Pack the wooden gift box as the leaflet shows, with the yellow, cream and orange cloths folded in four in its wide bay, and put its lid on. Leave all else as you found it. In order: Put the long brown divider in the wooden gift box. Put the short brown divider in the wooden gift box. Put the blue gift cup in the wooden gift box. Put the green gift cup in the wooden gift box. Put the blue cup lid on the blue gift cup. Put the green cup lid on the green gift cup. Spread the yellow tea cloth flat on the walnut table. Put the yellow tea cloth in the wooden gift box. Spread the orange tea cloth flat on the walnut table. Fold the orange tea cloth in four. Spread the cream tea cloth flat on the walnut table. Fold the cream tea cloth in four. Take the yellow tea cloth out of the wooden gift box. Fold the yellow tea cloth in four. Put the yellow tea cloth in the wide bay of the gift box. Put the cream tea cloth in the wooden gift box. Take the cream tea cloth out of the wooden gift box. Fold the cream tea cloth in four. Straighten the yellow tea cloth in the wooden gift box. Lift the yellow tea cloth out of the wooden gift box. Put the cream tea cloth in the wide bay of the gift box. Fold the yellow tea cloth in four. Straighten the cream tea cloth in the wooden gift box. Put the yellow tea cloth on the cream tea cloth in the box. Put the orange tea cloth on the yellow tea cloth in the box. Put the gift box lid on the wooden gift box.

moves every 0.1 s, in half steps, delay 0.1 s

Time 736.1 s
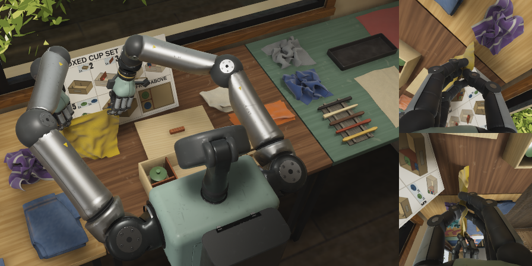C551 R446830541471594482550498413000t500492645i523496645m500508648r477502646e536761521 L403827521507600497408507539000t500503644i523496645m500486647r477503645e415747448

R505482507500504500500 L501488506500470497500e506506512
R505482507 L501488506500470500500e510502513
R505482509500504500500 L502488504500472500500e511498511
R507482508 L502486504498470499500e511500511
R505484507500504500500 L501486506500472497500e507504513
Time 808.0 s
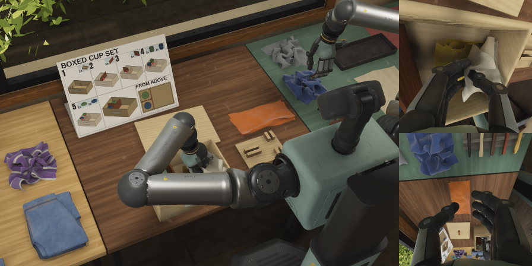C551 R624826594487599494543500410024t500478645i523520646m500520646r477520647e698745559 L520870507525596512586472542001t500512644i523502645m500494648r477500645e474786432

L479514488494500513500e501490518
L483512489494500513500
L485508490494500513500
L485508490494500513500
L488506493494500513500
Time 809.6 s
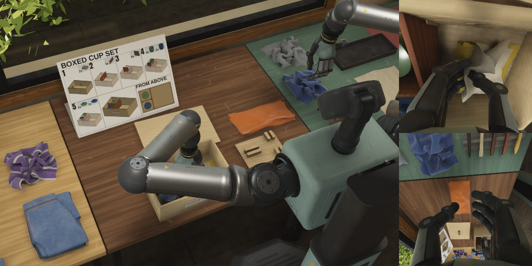C551 R624826594487599494543500410024t500478645i523520646m500520646r477520647e698745559 L512875503505600502590494544001t500512644i523502645m500494648r477500645e474783440

hold
L501498498499500502500t500496498i500499500m500506497r500499499
Lt500501500i500491501m500498498r500492501
L501500498499500504500t500506501i500482502m500490499r500484502
L501500498t500508502i500482502m500487500r500482502
L503498500499500504500t500508502i500485501m500488500
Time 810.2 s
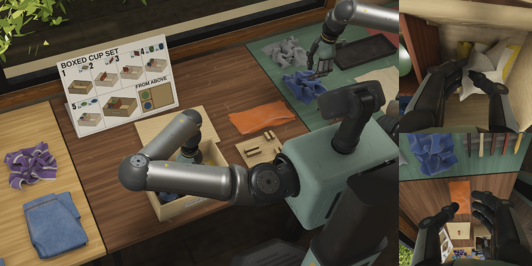C551 R624826594487599494543500410024t500478645i523520646m500520646r477520647e698745559 L512875503503600501590497544011t500516644i523489646m500487646r477488647e474782442

L503498500498500506500t500505501i500492500m500494500
L501498498496500505500
L501498498498500503500
hold
L501500498500500503500
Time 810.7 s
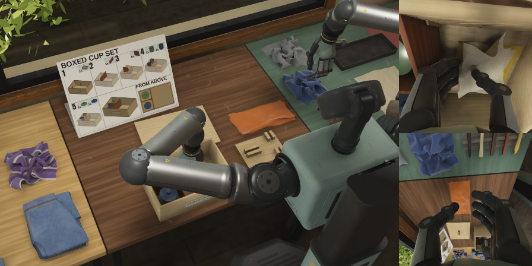C551 R624826594487599494543500410024t500478645i523520646m500520646r477520647e698745559 L512875503499600500590501544021t500521645i523481647m500481646r477481647e474780446

hold
hold
hold
hold
L501496498499500502500
L500494497498500503500
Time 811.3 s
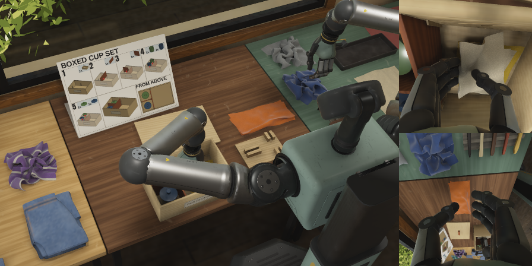C551 R624826594487599494543500410024t500478645i523520646m500520646r477520647e698745559 L512875503498600500590502544021t500521645i523481647m500481646r477481647e474780447

L500490497498500506500
L500488497497500508500
L500480497497500508500
L498472499e509470512
L501466498499500502500e507462501
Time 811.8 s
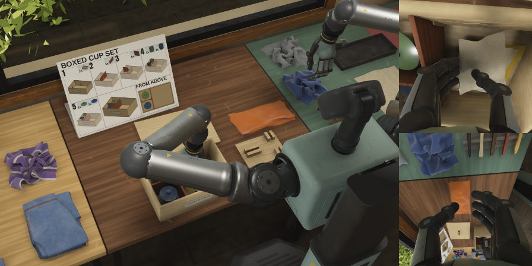C551 R624826594487599494543500410024t500478645i523520646m500520646r477520647e698745559 L511871503493600497590508544021t500521645i523481647m500481646r477481647e475776450

L501460498e507474498
L506460499500500497500e503482490
L507460501502500494500e505478484
L509460502503500492500e506476479
L510460503505500491500e506482477
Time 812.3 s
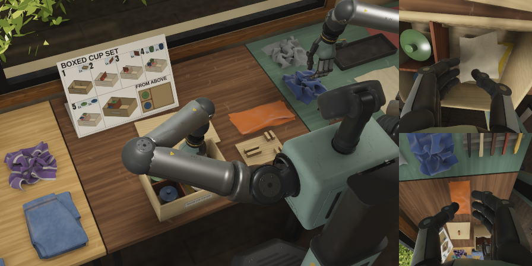C551 R624826594487599494543500410024t500478645i523520646m500520646r477520647e698745560 L512861503495600498590505544021t500521645i523481647m500481646r477481647e477769446

L510460503505500491500
L512462504503500492500
L513464506503500492500
L517464511502500494500
L520468513501500496500
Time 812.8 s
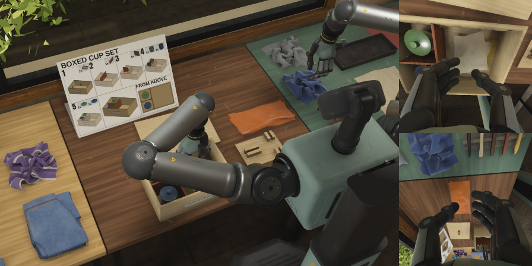C551 R624826594487599494543500410024t500478645i523520646m500520646r477520647e698745559 L515850505503600502590497544021t500521645i523481647m500481646r477481647e478767441

L523470516
L523470516501500498500
L523470516502500497500e514468514
L521474512e517462511
L519476512e513470513
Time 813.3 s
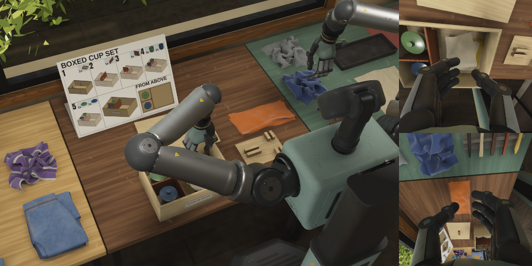C551 R624826594488599494543500410024t500478645i523520646m500520646r477520647e698745559 L521843510505600503590494544021t500521645i523481647m500481646r477481647e481759445

L515482510e507484513
L512486507501500498500e505490509
L509488505
L508490503
hold
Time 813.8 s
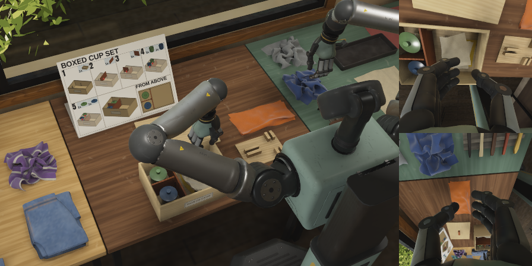C551 R624826594487599494543500410024t500478645i523520646m500520646r477520647e698745560 L524838512506600503590493544021t500521645i523481647m500481646r477481647e482755447

hold
hold
L498502496499500502500t500502500i500498500m500498500r500498500
L495506493498500503500
L493510492498500506500
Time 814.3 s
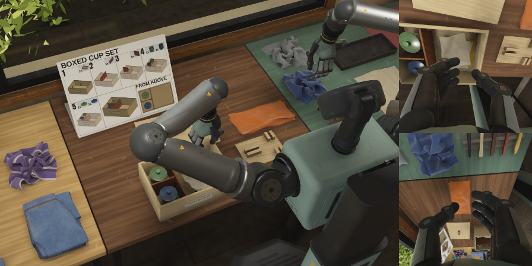C551 R624826594487599494543500410024t500478645i523520646m500520646r477520647e698745560 L524839512505600502590495544024t500522645i523480647m500480647r477480647e483755447

L490516490497500508500
L487520487495500509500
L484524485494500511500
L484524485494500513500
L484524485494500513500
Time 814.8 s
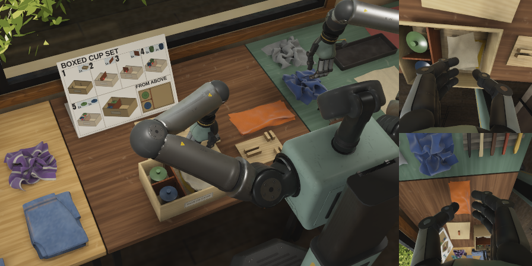C551 R624826594487599494543500410024t500478645i523520646m500520646r477520647e698745559 L520845509496600498590505544025t500522645i523479647m500479647r477479647e483755451

L484524485493500512500
L484524485493500512500e513482526
L483524486494500513500e519474525
L484524485494500513500e515484527
L486526486496500512500
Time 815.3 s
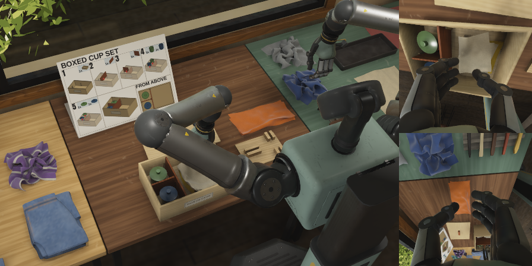C551 R624826594487599494543500410024t500478645i523520646m500520646r477520647e698745559 L515852505484598492588518543025t500522645i523479647m500479647r477479647e486752457

L486528486495500509500
L487532490498500506500
L489534491499500504500
L492536491
L495538493
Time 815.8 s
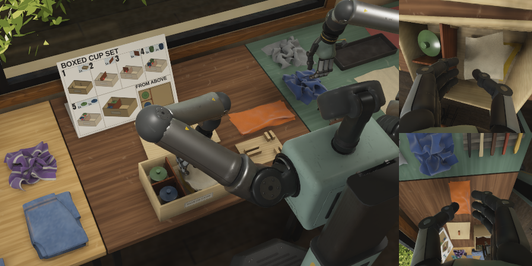C551 R624826594487599494543500410024t500478645i523520646m500520646r477520647e698745559 L511861503478597489587524542025t500522645i523479647m500479647r477479647e485755462

L494538495
L495538496
L498534496
L500530497
L501524498
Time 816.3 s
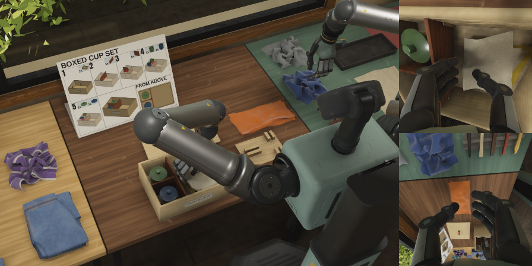C551 R624826594487599494543500410024t500478645i523520646m500520646r477520647e698745559 L510871502478597489587524542025t500522645i523479647m500479647r477479647e483762466

L501520498
L501514498
L501510498
hold
hold
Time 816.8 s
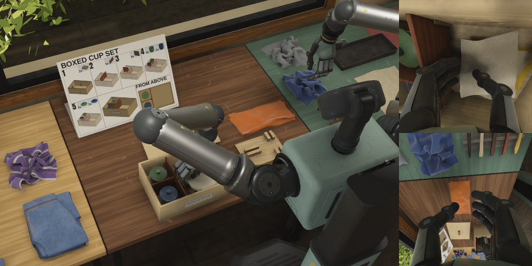C551 R624826594487599494543500410024t500478645i523520646m500520646r477520647e698745559 L510875502478597489587524542025t500522645i523479647m500479647r477479647e482764468

hold
L501504498
L501510498
hold
hold
hold
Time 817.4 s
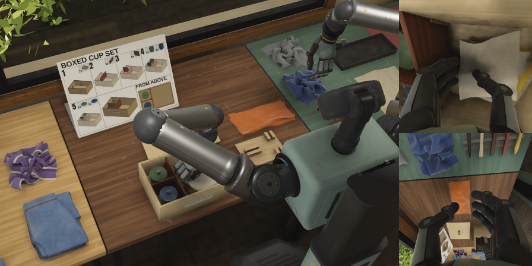C551 R624826594487599494543500410024t500478645i523520646m500520646r477520647e698745559 L510877502478597490587524542025t500522645i523479647m500479647r477479647e482765469

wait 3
Lt500496500i500503500m500503500r500504500
Lt500494500i500505500m500505500r500506500
hold
Lt500494500i500505500m500505500r500506500
Lt500494500i500505500m500505500r500506500
Lt500494500i500505500m500505500r500506500
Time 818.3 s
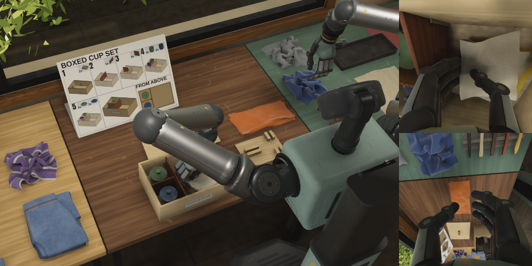C551 R624826594487599494543500410024t500478645i523520646m500520646r477520647e698745559 L510877502478597490587524542014t500516645i523484647m500485647r477486647e482765469

Lt500494500i500505500m500505500r500506500
Lt500494500i500505500m500505500r500506500
Lt500494500i500505500m500505500r500506500
Lt500494500i500505500m500506500r500507500
Lt500494499i500506500m500506499r500507499
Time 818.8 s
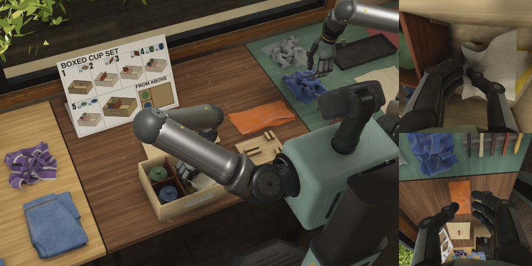C551 R624826594487599494543500410024t500478645i523520646m500520646r477520647e698745559 L510877502478597490587524542001t500509646i523491647m500490647r477494648e482765469

Lt500493499i500506500m500507499
Lt500497499i500506500m500508499
Lt500496498i500502499m500505498
Lt500492496i500503498m500507497r500504498
Lt500488495i500504498m500509496r500505498
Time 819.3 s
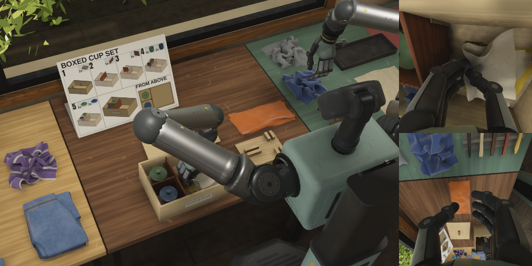C551 R624826594487599494543500410024t500478645i523520646m500520646r477520647e698745559 L510877502478597490587524542000t500509646i523497647m500491649r477499647e482765469

Lt500487494i500505498r500505498
hold
hold
Li500502499
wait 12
L504494501
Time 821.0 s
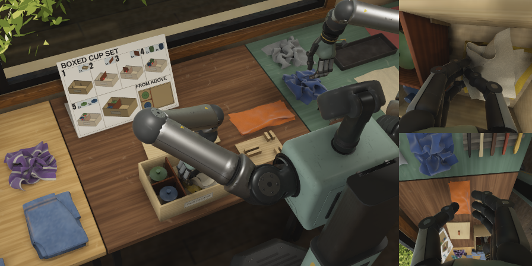C551 R624826594487599494543500410024t500478645i523520646m500520646r477520647e698745559 L510877502478597490587524542000t500507646i523500646m500489649r477503645e482765469

L509488502501500498500
L510480503502500497500
L512476504502500497500
L516470505502500494500
L521464506502500494500
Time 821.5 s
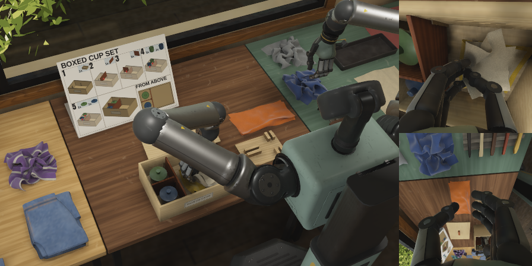C551 R624826594487599494543500410024t500478645i523520646m500520646r477520647e698745559 L513871503481598491588521543000t500505645i523501645m500489649r477503645e483762466

L521462506502500494500
L521464509503500492500
L524466511503500492500
L527466511503500492500
L527468511503500492500
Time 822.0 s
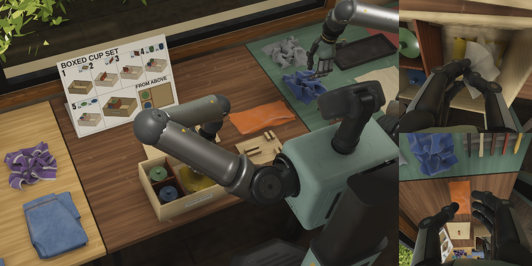C551 R624826594487599494543500410024t500478645i523520646m500520646r477520647e698745559 L520862506488599494589514543000t500505645i523501645m500489649r477503645e483758463

L527468511503500492500
L527468511503500492500
L525468510503500492500
L523466510503500492500
L523466510505500491500e504484485
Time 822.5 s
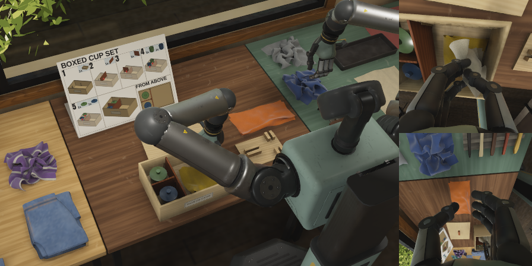C551 R624826594487599494543500410024t500478645i523520646m500520646r477520647e698745559 L527853510494600497590506544000t500505645i523501645m500488649r477504645e485755460

L523464510505500491500
L522462507505500491500
L518464506503500492500
L517462508503500492500
L511460509502500494500
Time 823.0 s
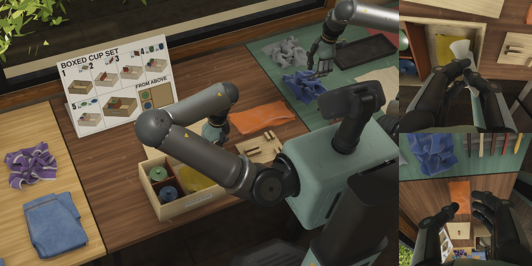C551 R624826594487599494543500410024t500478645i523520646m500520646r477520647e698745559 L532843513502600501590497544000t500505645i523501645m500488649r477504645e485752456

L508460509501500496500
L507460508501500496500
L504458508
L503462505501500498500
L503468505
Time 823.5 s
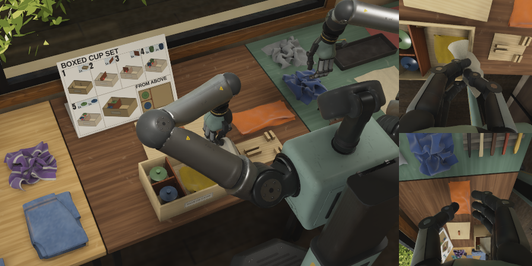C551 R624826594487599494543500410024t500478645i523520646m500520646r477520647e698745559 L534832515505600503590494544000t500505645i523501645m500488649r477504645e487749453

L502472504501500498500e508486496
L500478503e507488495
L502482501
L502488501
L500492500
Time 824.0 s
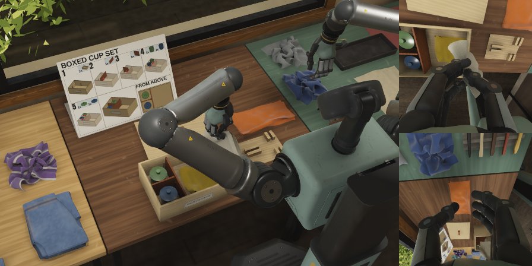C551 R624826594487599494543500410024t500478645i523520646m500520646r477520647e698745560 L534827517506600503590493544000t500505645i523501645m500488649r477504645e488746452

hold
hold
hold
hold
hold
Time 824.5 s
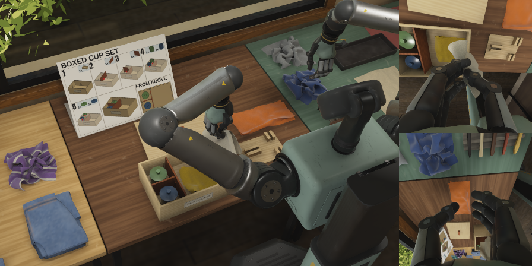C551 R624826594487599494543500410024t500478645i523520646m500520646r477520647e698745559 L534827517506600503590493544000t500505645i523501645m500488649r477504645e488746452

hold
hold
hold
hold
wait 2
L499496504
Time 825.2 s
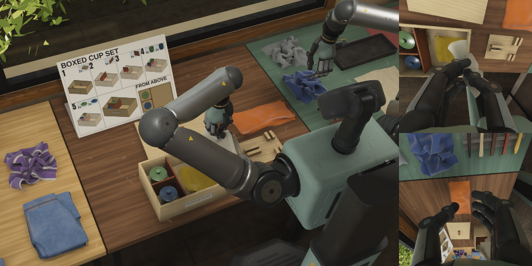C551 R624826594487599494543500410024t500478645i523520646m500520646r477520647e698745559 L534827517506600503590493544000t500505645i523501645m500488649r477504645e488746452

L497492513
L494488523
L492484532
L491482541499500502500
L488480547e523478536
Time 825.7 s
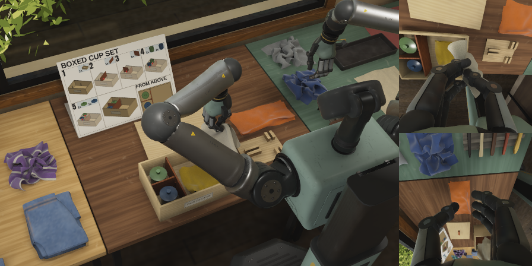C551 R624826594487599494543500410024t500478645i523520646m500520646r477520647e698745560 L532824524506600502590494544000t500505645i523501645m500488649r477504645e491743457

L487482549500500503500e529472531
L486484550e532470530
L483490550e527480534
L479494552
L480500551
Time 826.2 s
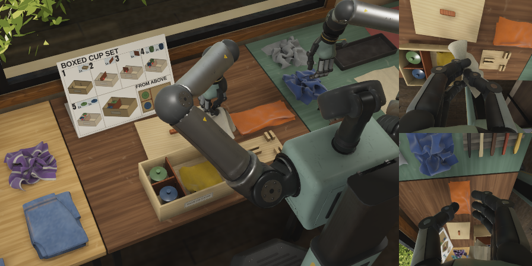C551 R625826594487599494543500410024t500478645i523520646m500520646r477520647e698745559 L527820539505600502590495544000t500505645i523501645m500488649r477504645e498738466

L480500551
L481498546
L485498539
L488498531
L490498525
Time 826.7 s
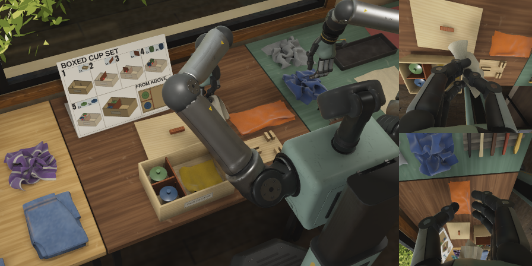C551 R624826594487599494543500410024t500478645i523520646m500520646r477520647e698745559 L523821552505600502590495544000t500505645i523501645m500488649r477504645e502738476

L494498518
L494498511
L496498505
hold
hold
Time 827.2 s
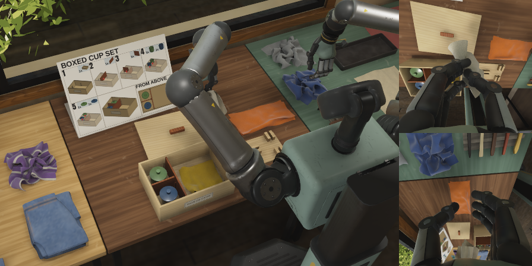C551 R624826594487599494543500410024t500478645i523520646m500520646r477520647e698745559 L521820555505600502590495544000t500505645i523501645m500488649r477504645e504738479

hold
hold
hold
B500501500
B500507500
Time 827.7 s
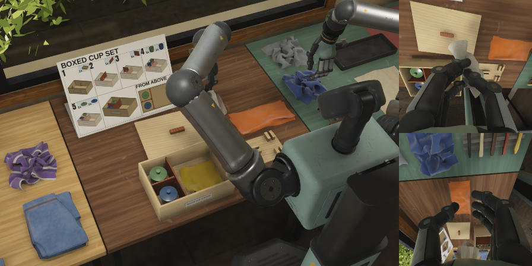C551 R624826594487599494543500410024t500478645i523520646m500520646r477520647e698745559 L521820555505600502590495544000t500505645i523501645m500488649r477504645e504738478

B500517500
B500527500
B500536500
B500545500
B500552499
